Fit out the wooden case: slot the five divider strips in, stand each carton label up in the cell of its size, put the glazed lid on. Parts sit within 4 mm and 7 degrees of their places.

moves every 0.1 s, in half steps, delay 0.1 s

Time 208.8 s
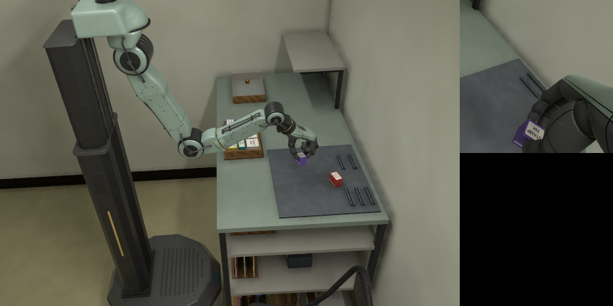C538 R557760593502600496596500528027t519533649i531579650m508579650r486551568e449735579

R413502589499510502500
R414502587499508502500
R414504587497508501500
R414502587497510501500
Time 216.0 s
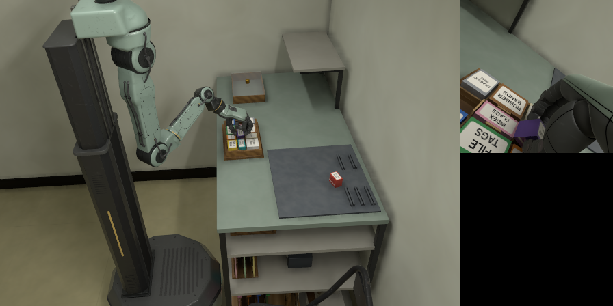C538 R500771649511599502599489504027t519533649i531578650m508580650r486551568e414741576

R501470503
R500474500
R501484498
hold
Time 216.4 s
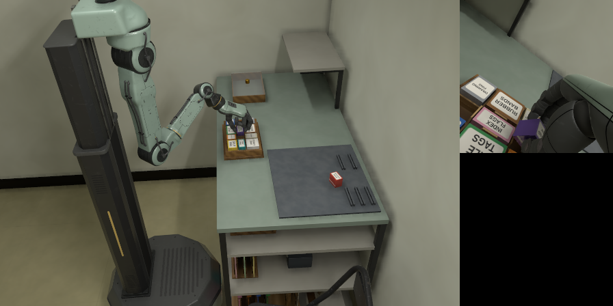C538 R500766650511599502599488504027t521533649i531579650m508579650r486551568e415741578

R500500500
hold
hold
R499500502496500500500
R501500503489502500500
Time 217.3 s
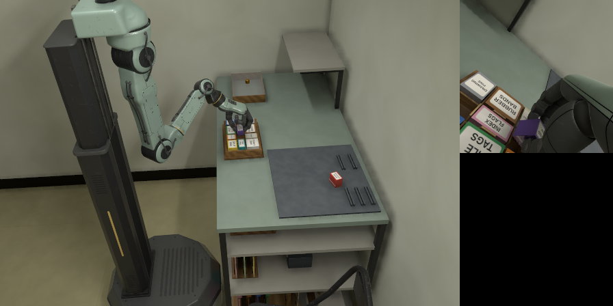C538 R500766650511599490599490504027t521533649i531579650m508579650r486551568e419741583

R501500503487502501500
R501502503484502503500
R500502504485500501500
R498502506487500501500
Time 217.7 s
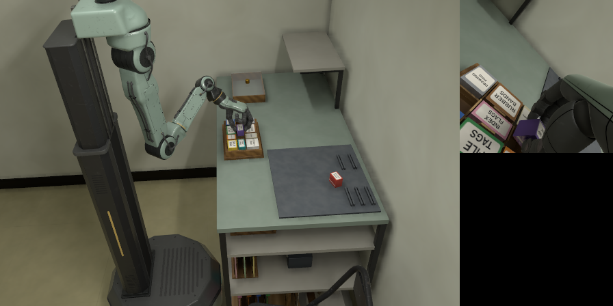C538 R500766650509597479600491504027t520533649i531579650m508579650r486551568e422741588

R500502504487500501500
R501502503485500501500
R501502503485500501500
R500502504487500501500
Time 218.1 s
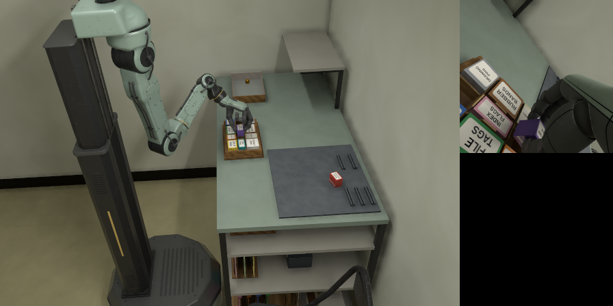C538 R500767650509595469600493505027t520533649i531579650m508579650r486551568e424740593

R500502504487500501500t499507498
R499502504485502501500
R499502504485502501500
R500502504485500501500
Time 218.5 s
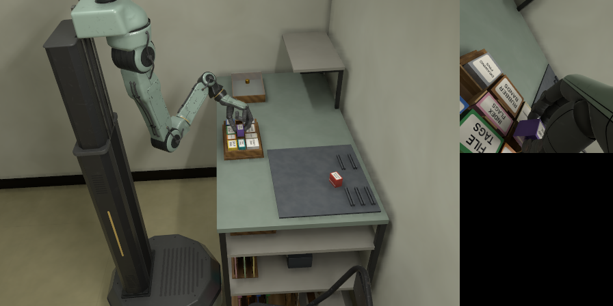C538 R500767651508590458600494505027t520533649i531579650m508579650r486551568e426739598

R500502504487500501500
R501502503487500501500
R501502503485500501500
R499504502485500501500
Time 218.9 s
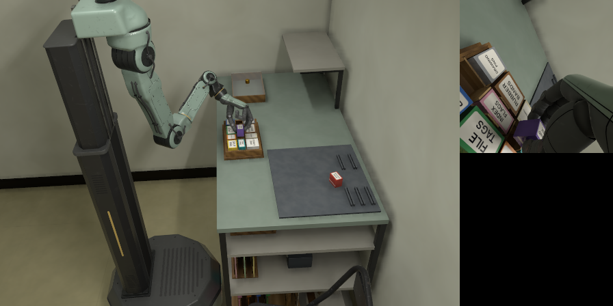C538 R500767651507585448600496506027t519533649i531579650m508579650r486551568e428738602

R500504504487500499500
R500502504489500500500
R499500502493500502500
R500500500
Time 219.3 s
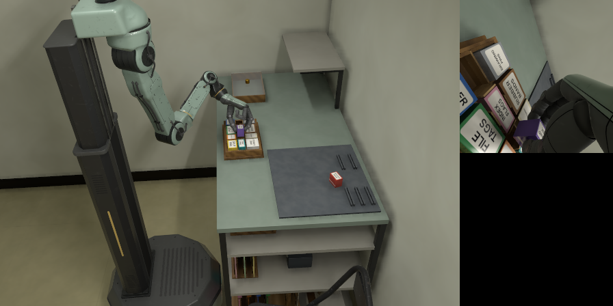C538 R500768652507580440600496506027t519533649i531578650m508579650r486551568e429737605

hold
hold
hold
R500500500501500496500
R500500500500500494500
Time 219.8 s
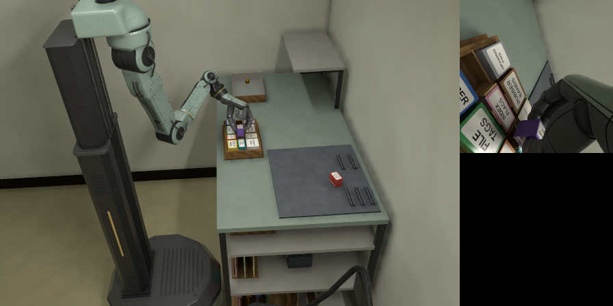C538 R500768652507580440600496506027t519533649i531578650m508579650r486551568e429737605

R498500499500500494500
R498502499
R500508500
R500512500
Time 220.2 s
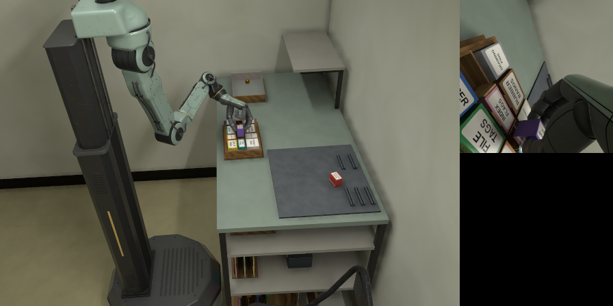C538 R500768652509580441600493506027t519533649i531578650m508579650r486551568e428737604

R499508502
R499504504
R499504502
R501508498504500500500
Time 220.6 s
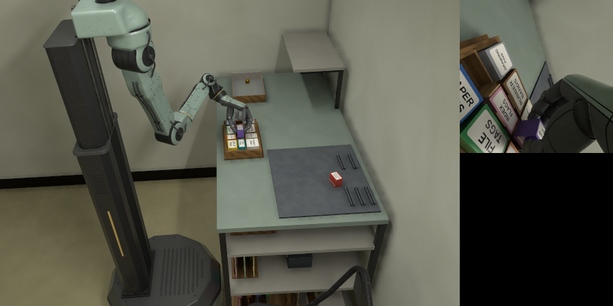C538 R500770652509580440600493506027t519533649i531578650m508579650r486551568e428737604

R500512494513500501500
R501512492516500502500
R500506494513500501500
R501498496
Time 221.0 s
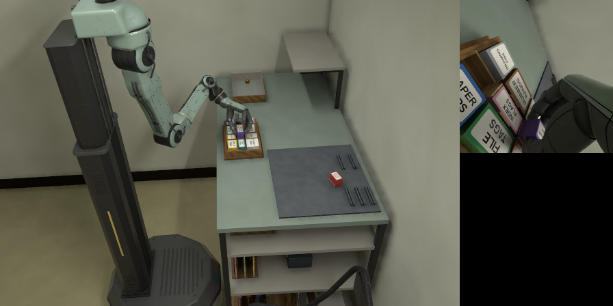C538 R500772651509585448600493505027t519533649i531578650m508579650r486551568e427738600

hold
hold
hold
hold
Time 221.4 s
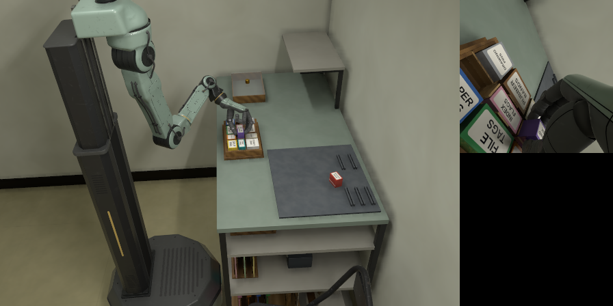C538 R501772651509585449600493505027t519533649i531578650m508579650r486551568e426738600

hold
hold
R498500499
hold
hold
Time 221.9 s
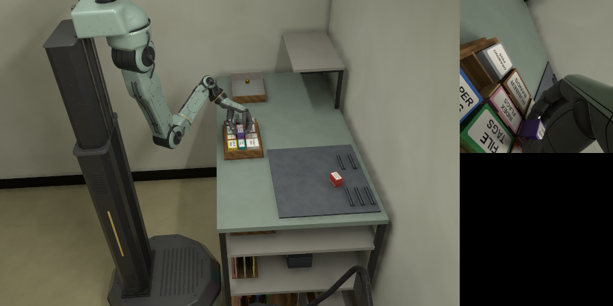C538 R500772651509585449600493505027t519533649i531578650m508579650r486551568e426738600

hold
Rt500504499i500498499m500498499
R500502500t501500500i500499500m500499500
Rt500499500i500501500m500501500
R500502500
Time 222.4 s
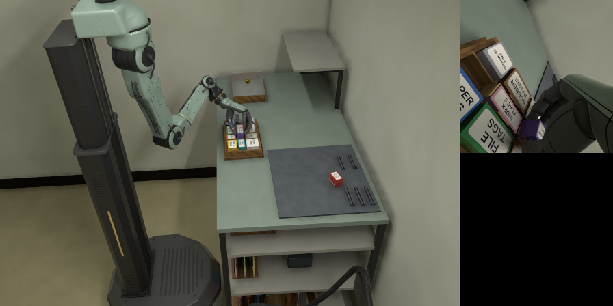C538 R500772651509585449600493505028t520531649i531578650m508580650r486551568e426738600

Rt500499500i500502500m500502500
R501498498i500502500m500502500
R510484491502500501500t500495500i500507500m500505500r500500501
R527470478504498501500t500493500i500509500m500508500r500498505
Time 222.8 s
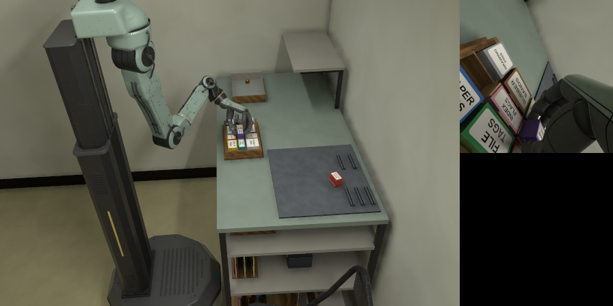C538 R500772651509585449600492505031t520530649i531580650m508581650r486551568e426738599

R555474457507494503500t500491500i500510500m500509500r500499506
R580488436512492502500t500494500m500506500r500499506
R592496428514492503500i500503500r500499506
R595498425516492504500r500499505
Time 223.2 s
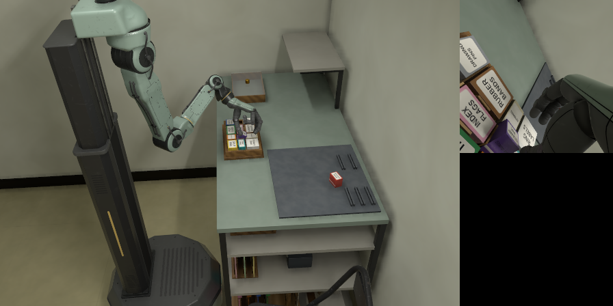C538 R511768642509588454599494509050t519522649i531591650m508591650r486550574e428739595

R592498426516490502500r500499504
R592498426515490501500
R592496426515492501500
R595498425515492501500
